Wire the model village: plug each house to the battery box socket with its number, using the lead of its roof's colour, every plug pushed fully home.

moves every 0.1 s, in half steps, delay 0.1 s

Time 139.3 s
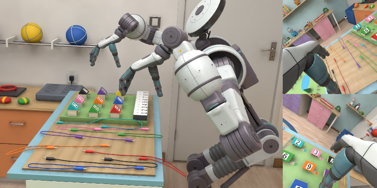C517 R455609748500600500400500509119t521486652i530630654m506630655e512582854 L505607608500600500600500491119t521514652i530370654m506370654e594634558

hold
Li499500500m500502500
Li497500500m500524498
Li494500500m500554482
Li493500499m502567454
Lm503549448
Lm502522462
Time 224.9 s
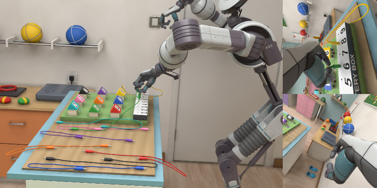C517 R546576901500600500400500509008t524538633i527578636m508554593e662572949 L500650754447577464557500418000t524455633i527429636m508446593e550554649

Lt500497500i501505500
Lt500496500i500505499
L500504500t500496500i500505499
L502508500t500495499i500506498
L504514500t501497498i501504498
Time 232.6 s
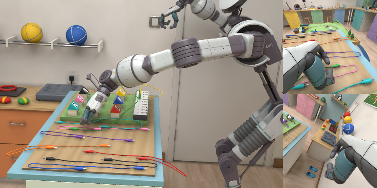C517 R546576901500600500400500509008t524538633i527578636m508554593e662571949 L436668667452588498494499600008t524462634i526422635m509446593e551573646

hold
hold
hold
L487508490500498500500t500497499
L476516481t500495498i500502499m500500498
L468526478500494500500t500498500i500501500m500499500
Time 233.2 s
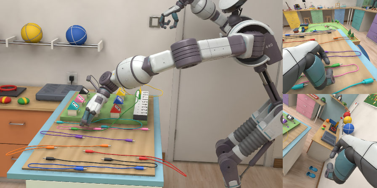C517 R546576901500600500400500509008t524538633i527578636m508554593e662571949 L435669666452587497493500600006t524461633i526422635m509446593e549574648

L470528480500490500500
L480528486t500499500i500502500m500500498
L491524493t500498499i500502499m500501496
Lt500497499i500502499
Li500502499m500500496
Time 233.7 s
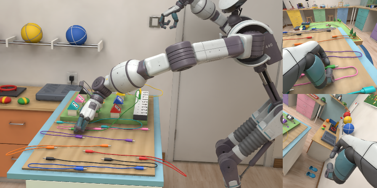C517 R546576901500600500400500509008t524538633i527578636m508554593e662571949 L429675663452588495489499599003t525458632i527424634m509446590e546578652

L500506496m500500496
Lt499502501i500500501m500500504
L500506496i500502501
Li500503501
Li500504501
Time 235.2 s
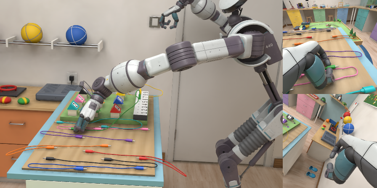C517 R546576901500600500400500509008t524538633i527578636m508554593e662571949 L430675663452587495489499599000t525459632i528431635m509447587e546578652

Lm500500496
hold
L500502498t499494499i500505498m500499498
L500496498t500492498i501507497m500499498
L502488498m500499497
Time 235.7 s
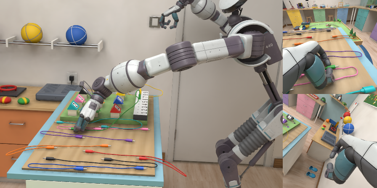C517 R546576901500600500400500509008t524538633i527578636m508554593e662572949 L430675663452587495489499599000t525458632i527431635m509446583e546578652

L506478499t500492497
L514462504t500494498i501505498m500499498
L523450509500502498500t500496499i500503499
L537440514499508494500
L552432520499516490500i501504498
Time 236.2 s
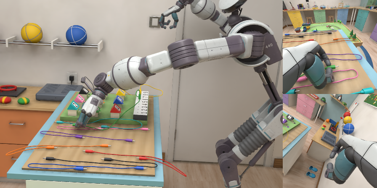C517 R546576901500600500400500509008t524538633i527578636m508554593e662572949 L433667664452588495490500599000t524458633i527431636m509445579e550572647

L566428524500524484500t501495498i501505497e553456444
L572426524500528480500t501494498i501506497e559458442
L573428527501532478500t501493497e559462446
L569430526499534478500i501507497e554462454
L567438526497534475500t501492496i502508496m500500499e551472462
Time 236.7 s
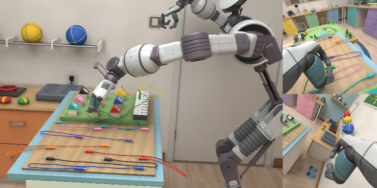C517 R546576901500600500400500509008t524538633i527578636m508554593e662572949 L450649670465594504512500599000t524457633i527431636m509445579e564561634

L562438523495534475500e544470469
L558442523495534475500t501491496e537470476
L554444524493534477500e533474480
L551444526493532477500
L547440530490532479500
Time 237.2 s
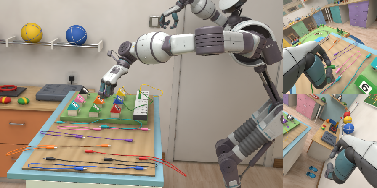C517 R546576901500600500400500509008t524538633i527578636m508554593e662572949 L466635676486599505540501592000t524457633i528431636m509445578e573555627

L543444531488534479500
L538444535488534480500
L534444538488534480500
L530442540486532480500
L527444541484532482500e490472513
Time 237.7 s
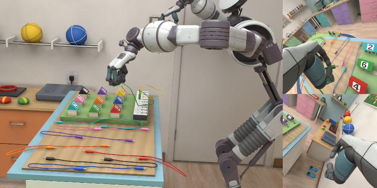C517 R546576901500600500400500509008t524538633i527578636m508554593e662572949 L477620684503600497565501576000t524457633i528431636m509445578e575547628

L525444545484532484500
L516452552484534484500t500494498i500506497
L501462561482532486500t500496498i500504498
L481488560482532486500m500500501
L458514553481532488500
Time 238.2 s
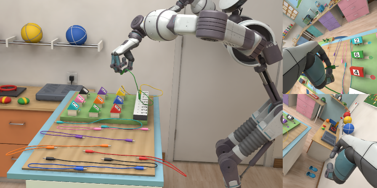C517 R546576901500600500400500509008t524538633i527578636m508554593e662571949 L481608696513597479583501555000t524458633i527431636m509445578e568539635

L445536542481532488500m500500502e444496552
L438548535481532492500t501495498e444506552
L436554531481534494500t501494498i501505498m500500501e446512552
L434556531478534495500t501493497i501506497m500500499
L432560532478534495500i501507496
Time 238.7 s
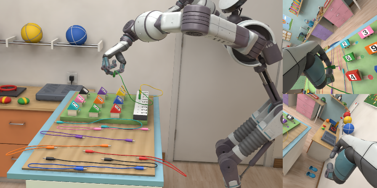C517 R546576901500600500400500509008t524538633i527578636m508554593e662571949 L467618705513590458596500529000t524457633i528431636m509445580e554539649

L430566534480532498500t501492497i501508496
L434578533480530500500t501492496i501508495
L445590526482530500500e456538547
L460598517486524500500e466544534
L479598506492516503500e476550519
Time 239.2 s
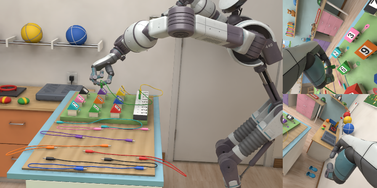C517 R546576901500600500400500509008t524538633i527578636m508554593e662572949 L451636713503581441600499503000t524457633i527431636m509445579e541546663

L492588501496508504500
L500576500
L500558500
L500546500t500494498i501506497m500499499
L500530500t500496499i501504498
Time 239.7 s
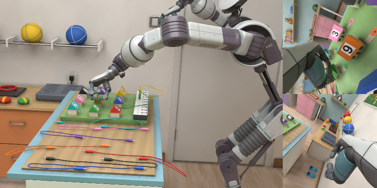C517 R546576901500600500400500509008t524538633i527578636m508554593e662572949 L449655713499578438600500498000t524457633i527431636m509445579e538554667

Lm500500501
L500502498
Lt501496498
hold
L500502500
